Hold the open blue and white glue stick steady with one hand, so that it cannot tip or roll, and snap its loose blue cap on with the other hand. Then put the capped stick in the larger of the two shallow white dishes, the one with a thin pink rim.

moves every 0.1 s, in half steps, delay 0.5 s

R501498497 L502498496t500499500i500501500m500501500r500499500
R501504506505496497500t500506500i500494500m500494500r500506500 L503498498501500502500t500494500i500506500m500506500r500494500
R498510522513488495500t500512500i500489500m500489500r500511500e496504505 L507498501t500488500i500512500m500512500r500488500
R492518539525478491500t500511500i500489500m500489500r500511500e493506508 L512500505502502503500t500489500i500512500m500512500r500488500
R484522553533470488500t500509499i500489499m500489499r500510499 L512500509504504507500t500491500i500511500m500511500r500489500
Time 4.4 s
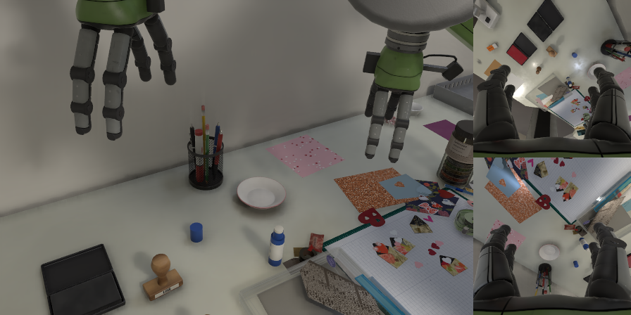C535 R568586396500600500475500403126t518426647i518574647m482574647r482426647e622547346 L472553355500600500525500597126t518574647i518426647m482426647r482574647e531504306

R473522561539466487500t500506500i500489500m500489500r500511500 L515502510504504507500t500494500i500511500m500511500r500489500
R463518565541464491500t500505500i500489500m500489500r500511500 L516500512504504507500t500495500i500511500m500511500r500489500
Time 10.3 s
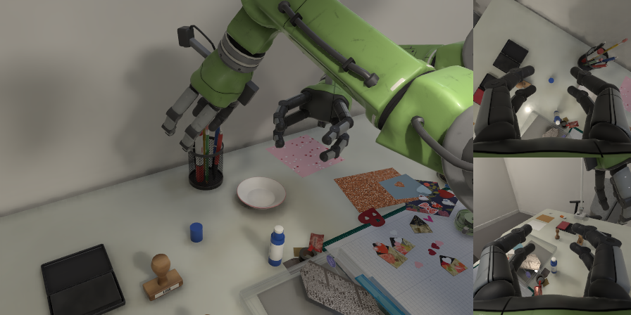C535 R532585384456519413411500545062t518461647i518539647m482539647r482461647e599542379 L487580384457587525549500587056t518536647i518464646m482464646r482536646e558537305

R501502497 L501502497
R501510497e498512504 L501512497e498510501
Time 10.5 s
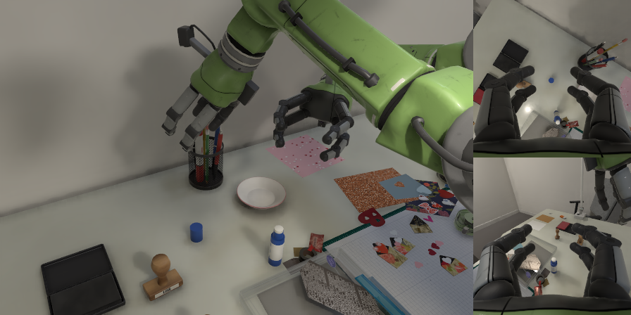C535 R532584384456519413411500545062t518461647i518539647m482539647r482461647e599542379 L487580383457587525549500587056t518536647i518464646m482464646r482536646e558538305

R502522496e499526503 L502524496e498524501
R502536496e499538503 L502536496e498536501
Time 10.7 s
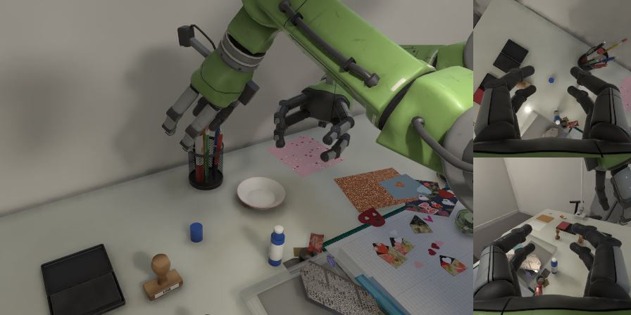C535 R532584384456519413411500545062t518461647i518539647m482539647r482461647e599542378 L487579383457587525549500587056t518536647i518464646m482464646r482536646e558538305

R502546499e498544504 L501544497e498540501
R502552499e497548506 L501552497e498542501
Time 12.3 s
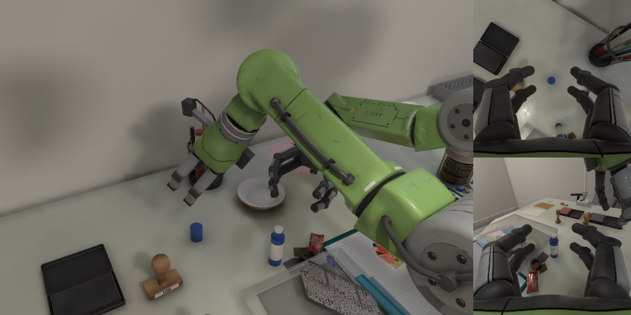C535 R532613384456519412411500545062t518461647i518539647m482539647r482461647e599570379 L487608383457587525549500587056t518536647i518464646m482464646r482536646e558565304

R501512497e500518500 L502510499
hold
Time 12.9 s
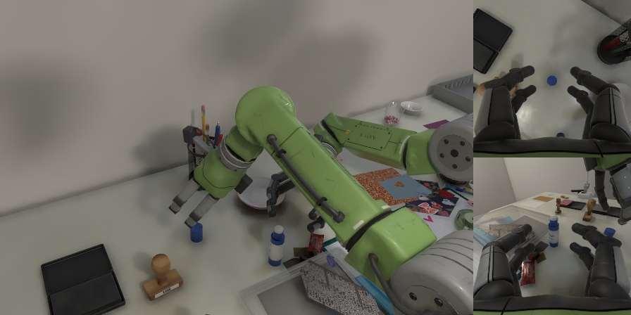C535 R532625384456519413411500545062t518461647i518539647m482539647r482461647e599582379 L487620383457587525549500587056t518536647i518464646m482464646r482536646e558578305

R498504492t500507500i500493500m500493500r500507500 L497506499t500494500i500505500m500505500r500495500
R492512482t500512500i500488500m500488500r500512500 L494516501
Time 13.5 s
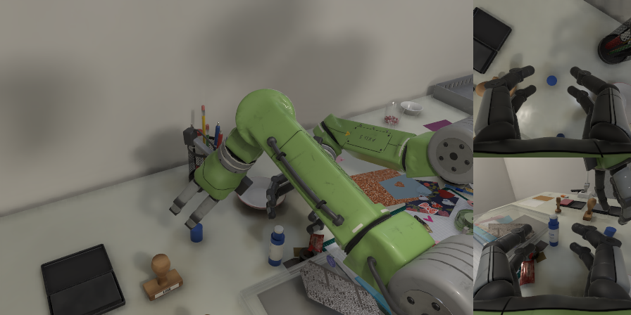C535 R532626384455519413411500545061t518461647i518539647m482539647r482461647e599583379 L487621383457587525549500587055t518535647i518465646m482465646r482535646e558579305

R487510468t500513497i500482495m500482495r500518495 L497530499t500499500i500501500m500501500r500499500
R491506475t500500501i500500501m500500501r500500501 L497520499i500500501m500500501r500500501
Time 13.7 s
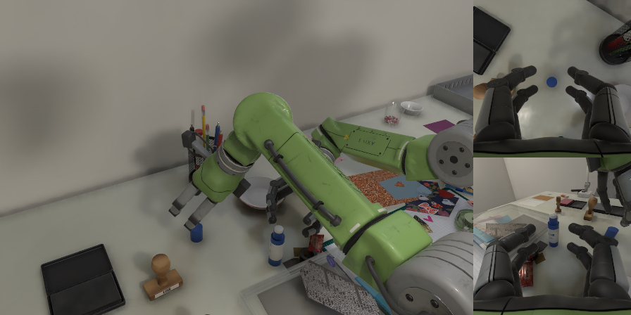C535 R531627381456519412411500545046t518469647i518532647m482532647r482469647e599584378 L486623384457587525549500587047t518531647i518468647m482468647r482532647e558579305

R496504484t500497501i500504501m500504501r500496501 L499510498i500498501m500498501r500502501
Rt500494502i500508503m500510503r500490503 Lt500501500
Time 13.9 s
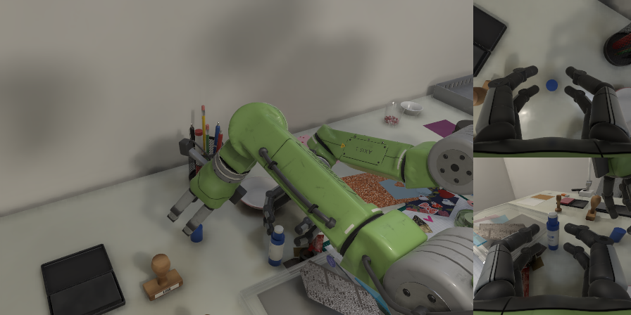C535 R528630377456519412411500545037t518473646i518526646m482526646r482474646e599586376 L485628384457587524549500587041t518528647i518471647m482471647r482529647e557577306

R501498497i500504501m500504501r500496501
R501498497i500501500m500501500
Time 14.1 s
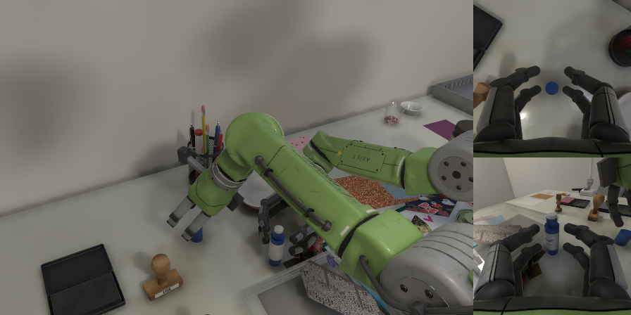C535 R526632373456519412411500545034t518475646i518525646m482525646r482475646e598588374 L484632385457587524549500587034t518525646i518475646m482475646r482525646e556577306

Rt500502500i500498500m500498500r500502500
Rt500506500i500494500m500494500r500506500
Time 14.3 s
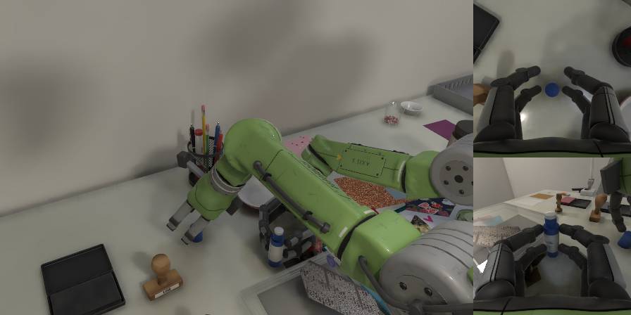C535 R525632371456519412411500545026t518478646i518520645m482519645r482481645e599588372 L484634385457587524549500587037t518526647i518473647m482473647r482527647e556576306

hold
Rt500506500i500494500m500494500r500506500
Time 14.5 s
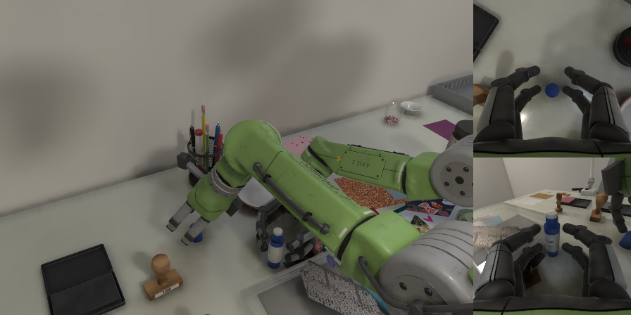C535 R525633371456519412411500545035t518475647i518525647m482525647r482475647e599589372 L484634385457587525549500587037t518526647i518473647m482473647r482527647e556576306

Rt500506500i500494500m500494500r500506500
Rt500506500i500494500m500494500r500506500
Rt500500499i500499499m500499499r500506499
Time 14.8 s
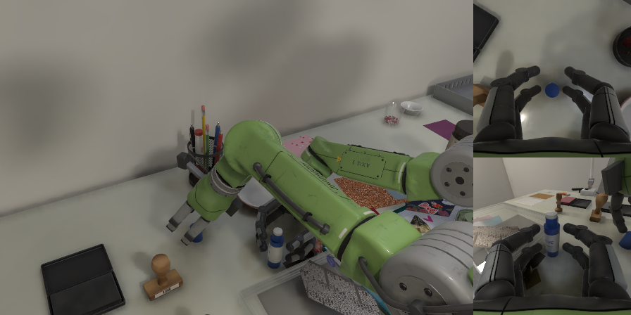C535 R525633371456519413411500545035t518475647i518525647m482525647r482474647e599589372 L484634385457587525549500587038t518527647i518473647m482473647r482527647e556576306

Rt500506497i500490496m500491497r500508497
Rt500514494i500480491m500481492r500517492
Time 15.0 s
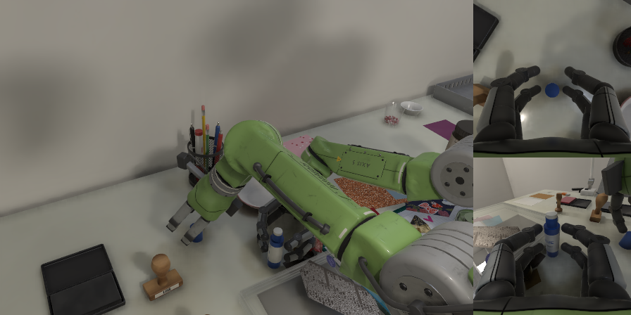C535 R525633371456519413411500545027t518479647i518522647m482522647r482478647e599589372 L484634385457587525549500587038t518527647i518473647m482473647r482527647e556576306

Rt500520491i500472487m500472487r500525487
Ri500472487r500525488
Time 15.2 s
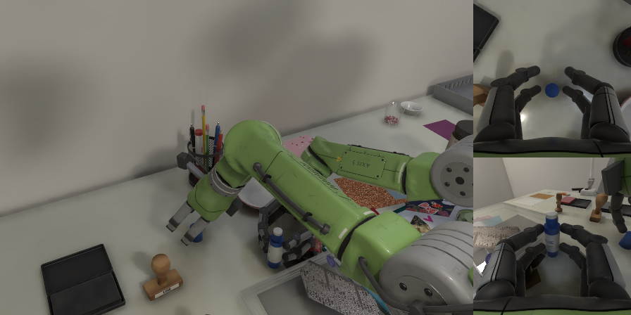C535 R525633371456519413411500545023t518481647i518520647m482519647r482481647e599589372 L484634385457587525549500587038t518527647i518473647m482473647r482527647e556576306

hold
hold
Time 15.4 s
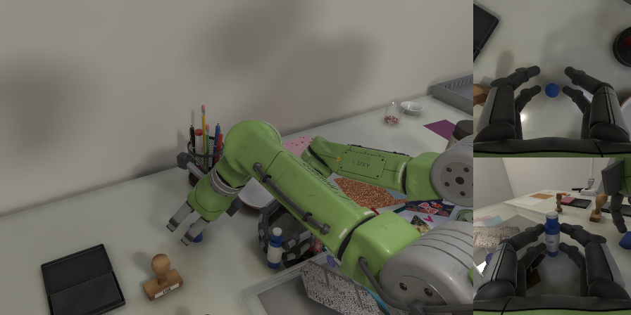C535 R525633371456519413411500545022t518482648i518520648m482518648r482482647e599589372 L484634385457587525549500587038t518527647i518473647m482473647r482527647e556576306

Lm500509501r500491501
Lm500515496r500485496
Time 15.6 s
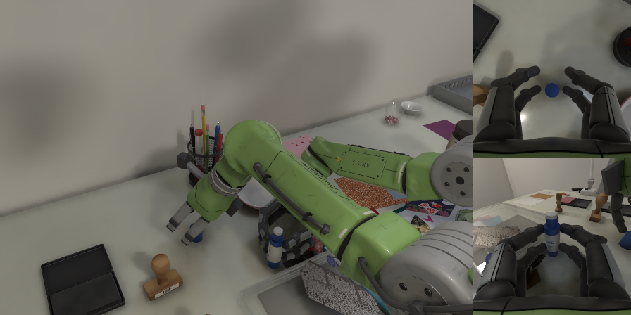C535 R525633371456519413411500545020t518482646i518518647m482518647r482484647e599589372 L484634385457587525549500587038t518527647i518473647m482473647r482527647e556576306

Lm500515496r500485496
Lm500515495r500485495
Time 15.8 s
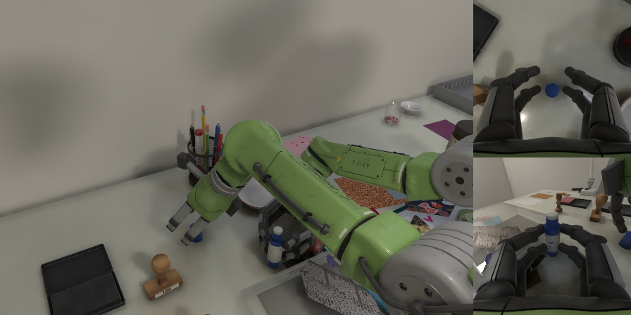C535 R525633371456519413411500545019t519483646i518518646m482517646r482485646e599589372 L484634385457587525549500587038t518527647i518473647m482473647r482527647e556576306

Lm500514494r500485494
Lm500514494
hold
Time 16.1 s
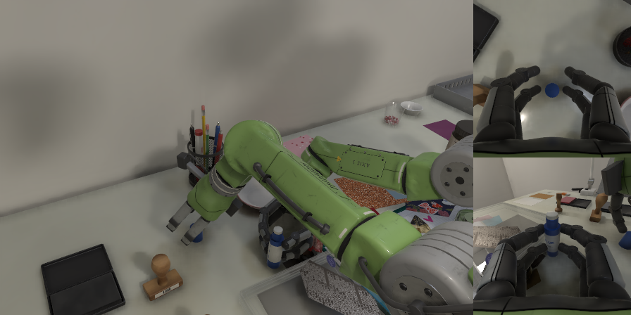C535 R525633371456519413411500545019t519483646i518518646m482517646r482485646e599589372 L484634385457587525549500587038t518527647i518473647m482474647r482526647e556576306

hold
hold
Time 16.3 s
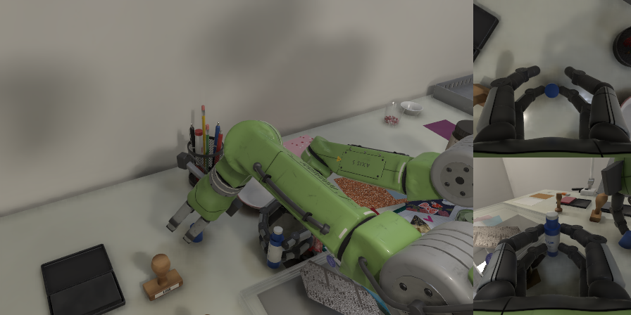C535 R525633371456519413411500545019t519483646i518518646m482517646r482485646e599589372 L484634385457587525549500587038t518527647i518473647m482482645r482518645e556576306

R500498496505500497500 L503478498
R499496494509500495500 L505456497500502500500
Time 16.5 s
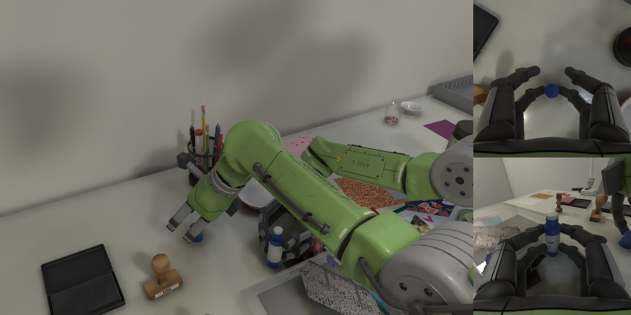C535 R525633371456519413411500545019t519483646i518518646m482517646r482485646e599589372 L484634385457587525549500587038t518527647i518473647m482482645r482518645e556576306

R502496495508500498500 L514432492500506500500
R502498496 L525420488499512498500
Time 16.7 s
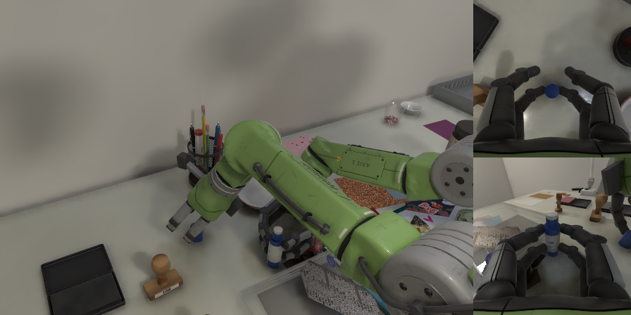C535 R525633371456519413411500545019t519483646i518518646m482517646r482485646e599589372 L484634385457587525549500587038t518527647i518473647m482483645r482518645e556576306

L538418485499518498500
L546422481497522499500
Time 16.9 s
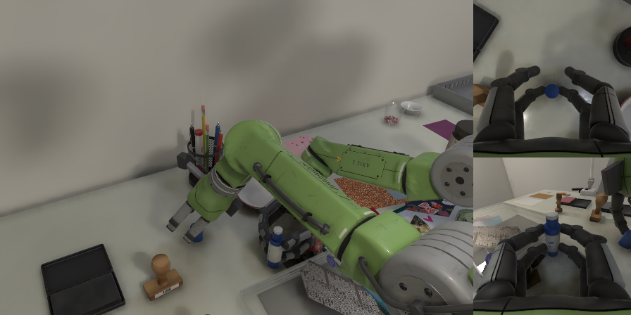C535 R525633371456520413411500545019t519483646i518518646m482517646r482485646e599589372 L484634385457587525549500587038t518527647i518473647m482483645r482518645e556576306

L560434475497524499500
L569442475499524498500
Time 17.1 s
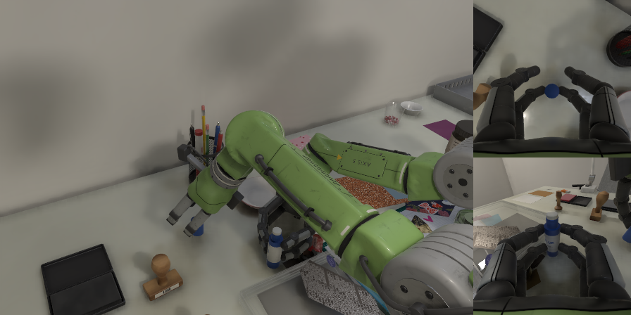C535 R525633370456523413411500545019t519483646i518518646m482517646r482485646e599589371 L485628385457587525550500586038t518527647i518473647m482483645r482518645e556577306

L576456473499526498500
L582466470499528498500
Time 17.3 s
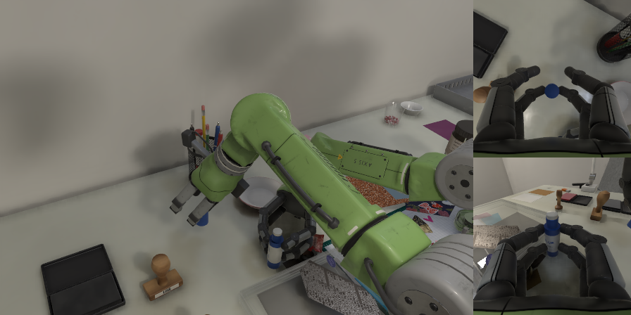C535 R525633370456524414411499545019t519483646i518518646m482517646r482485646e600589370 L488620384458587527554500584038t518527647i518473647m482483645r482518645e557579304

L582484467499530498500
L581498468500530500500
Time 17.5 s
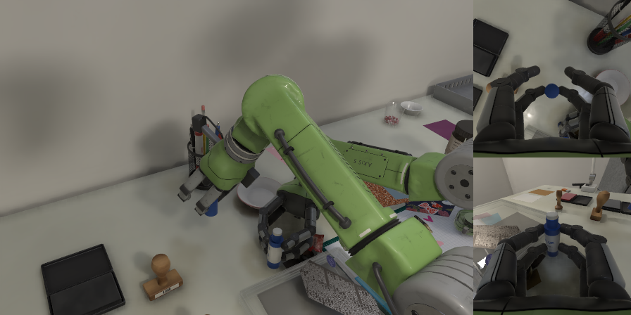C535 R525633370456524414411499545019t519483646i518518646m482517646r482485646e600589370 L493612382461587530561500579038t518527647i518473647m482483645r482518645e559581303

L567516476500528500500
L549526481500524500500
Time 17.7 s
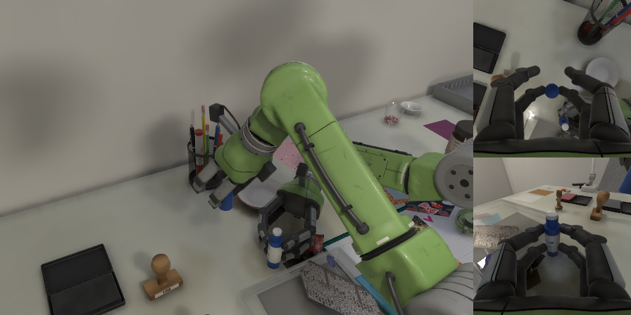C535 R525633370456524413411499545019t519483646i518518646m482517646r482485646e600589370 L500607379464587534568500573038t518527647i518473647m482483645r482518645e561584300

L528530489500514500500
L514528492
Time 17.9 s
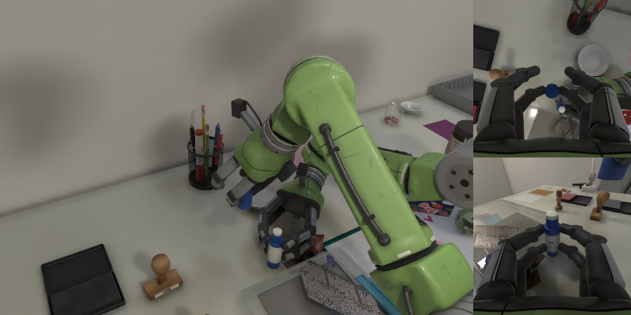C535 R525633370456524413411499545019t519483646i518518646m482517646r482485646e600589370 L509603376467587537575500566038t518527647i518473647m482483645r482518645e565588298

L505518497
L503508498
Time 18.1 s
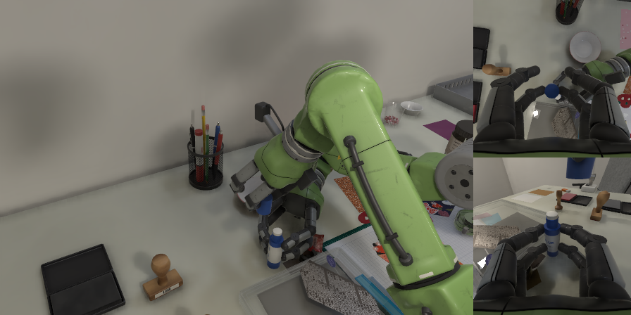C535 R525633370456524413411499545019t519483646i518518646m482517646r482485646e600589370 L517604373471587541582500558038t518527647i518473647m482483645r482518645e568591293

hold
hold
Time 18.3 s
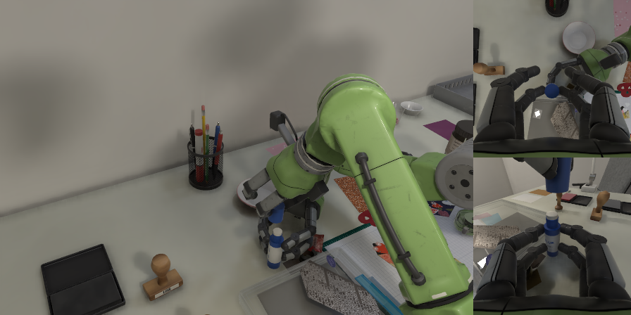C535 R525633370456524414411499545019t519483646i518518646m482517646r482485646e600589370 L521607372474586543586500551038t518527647i518473647m482483645r482518645e571594290

hold
L501500497
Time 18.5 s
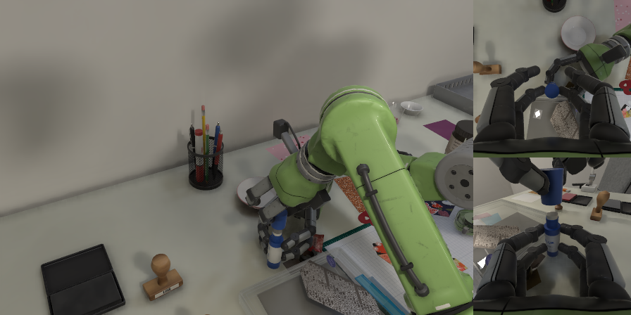C535 R525633370456524414411499545019t519483646i518518646m482517646r482485646e600589370 L522610371475587543586500551038t518527647i518473647m482483645r482518645e572595288

L501502497
L501506497
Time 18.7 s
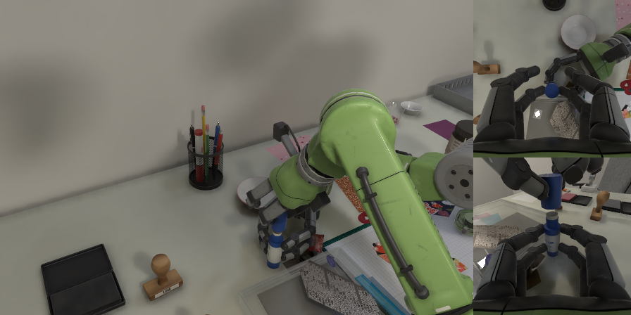C535 R525633370456524414411499545019t519483646i518518646m482517646r482485646e600589370 L522611371475587543586500551038t518527647i518473647m482483645r482518645e573596288

L501508497
L501508497
L501508497
L502510499
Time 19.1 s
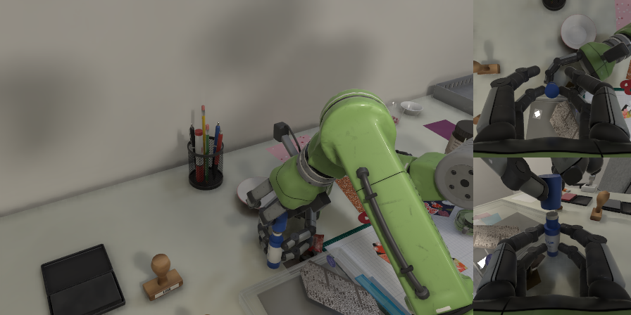C535 R525633370456524414411499545019t519483646i518518646m482517646r482485646e600589370 L522611371475587543586500551038t518527647i518473647m482483645r482518645e573596287

L502510499
L501510497
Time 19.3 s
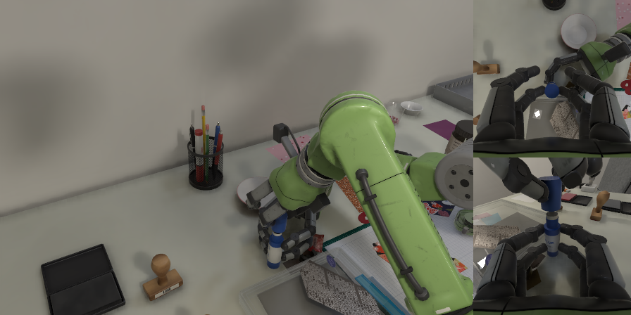C535 R525633370456524414411499545019t519483646i518518646m482517646r482485646e600589370 L522611371475587543586500551038t518527647i518473647m482483645r482518645e573596287

L501508497
L501508497
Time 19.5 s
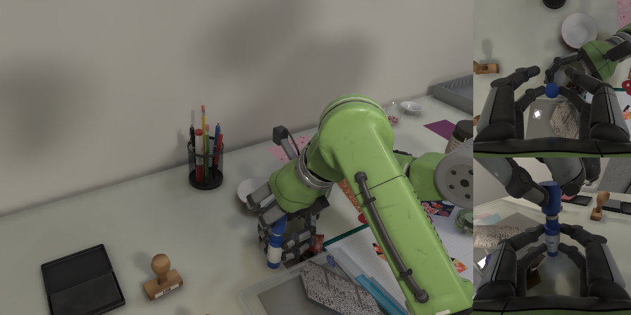C535 R525633370456524414411499545019t519483646i518518646m482517646r482485646e600589370 L522612371475587543586500551038t518527647i518473647m482483645r482518645e573596287

L501512497
L502514496
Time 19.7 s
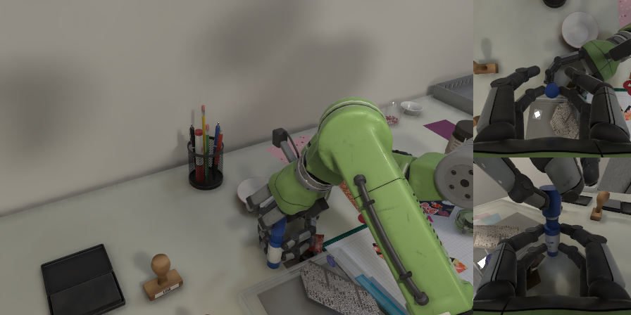C535 R525633370456524414411499545019t519483646i518518646m482517646r482485646e600589370 L522613371475587543586500551038t518527647i518473647m482483645r482518645e573596286

L502518496
L501520497
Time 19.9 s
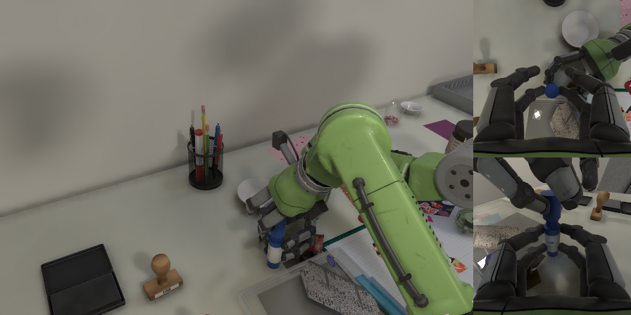C535 R525633370456524414411499545019t519483646i518518646m482517646r482485646e600589370 L522615371475587543586500550038t518527647i518473647m482483645r482517645e573597286

L501498497500500500500
hold
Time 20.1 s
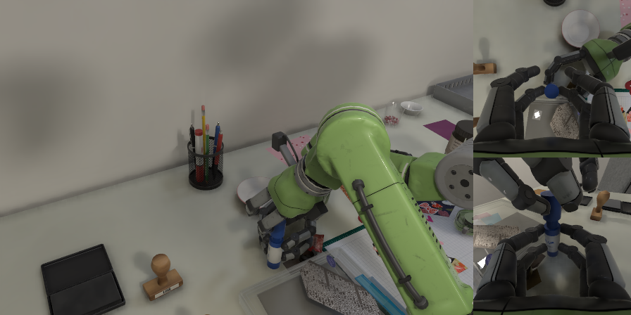C535 R525633370456524414411499545019t519484646i518518646m482517646r482485646e600589370 L522615372475586543586500551038t518527647i518473647m482482645r482517645e573597286

R502500499
hold
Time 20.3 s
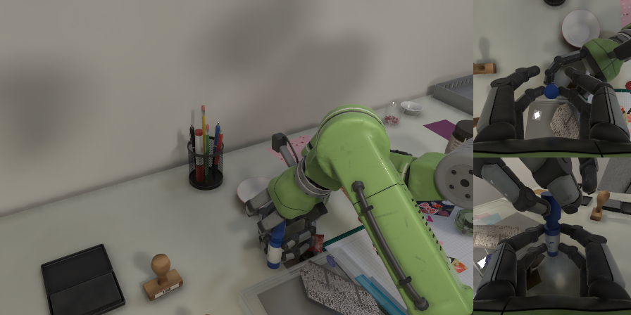C535 R525633370456524414411499545019t518484646i518518646m482517646r482485646e599589370 L522615371474586543586500551038t518527647i518473647m482482644r482517644e574597286

hold
hold
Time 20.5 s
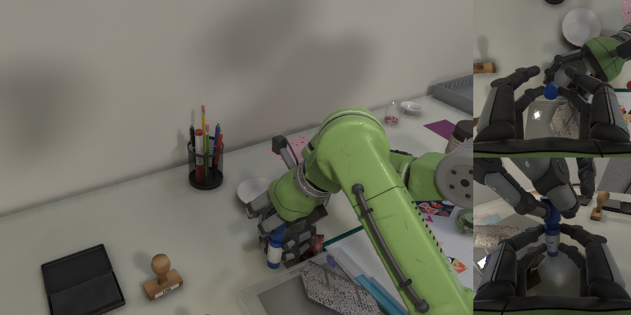C535 R525633370456524414411499545019t518483646i518518646m482517646r482485646e599589370 L522617371475587543586500551038t518527647i518473647m482482644r482516644e574597285

L502496499
L502494499
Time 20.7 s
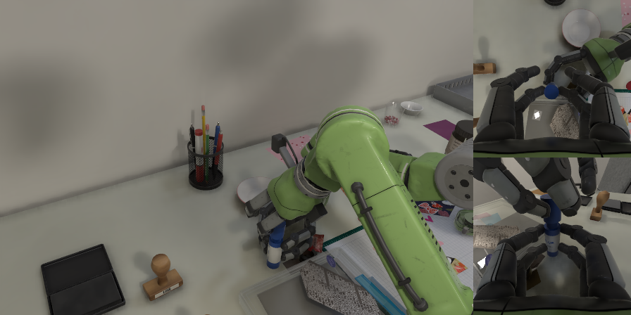C535 R525633370456524414411499545019t519484646i518518646m482517646r482485646e600589370 L522615371474586543586500551038t518527647i518473647m482482644r482517645e574597286

L502494499
L501494497
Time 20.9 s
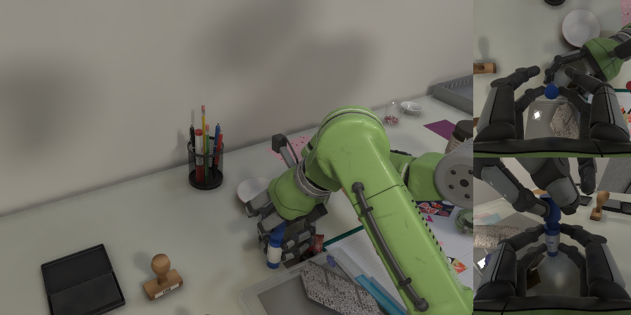C535 R525633370456524414411499545019t519483646i518518646m482517646r482485646e599589370 L522615371474586543586500551038t518527647i518473647m482482644r482517645e574597286

Rt500517493m500473487 L501496497
hold
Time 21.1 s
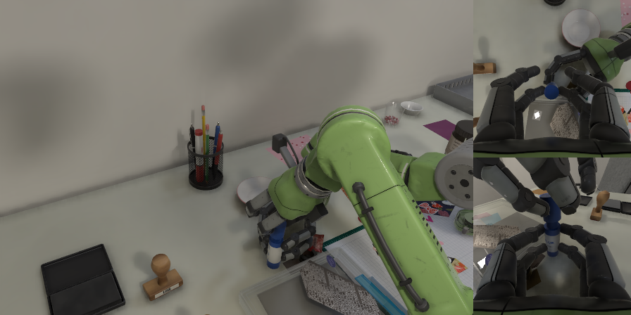C535 R525633370456524414411499545019t519484646i518518646m482517646r482485646e599589370 L522615371474586543586500551038t518527647i518473647m482482644r482517645e574597286

hold
hold
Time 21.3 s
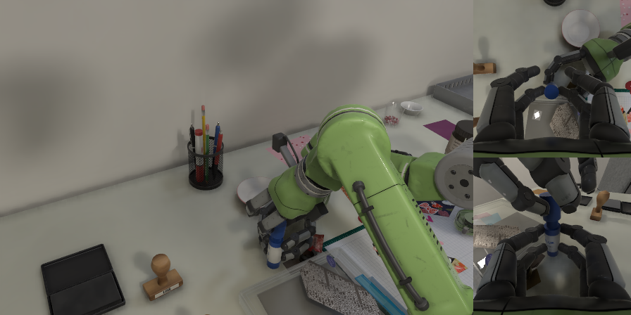C535 R525633370456524414411499545019t519484646i518518646m482517646r482485646e599589370 L522615371474586543586500551038t518527647i518473647m482482644r482517645e574597286

hold
L502502499
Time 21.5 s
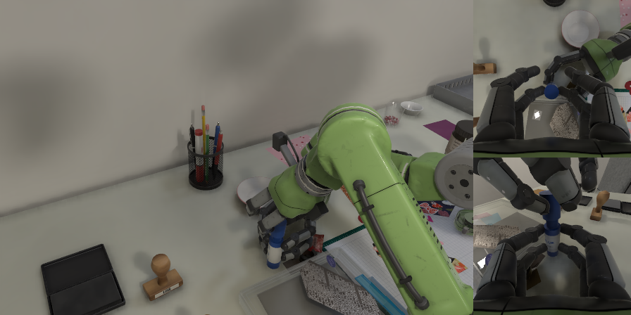C535 R525633370456524414411499545019t519484646i518518646m482517646r482485646e599589370 L522615371474586543586500551038t518527647i518473647m482482644r482517645e573597286

L502504499
L502508499
L501508497
L501508497
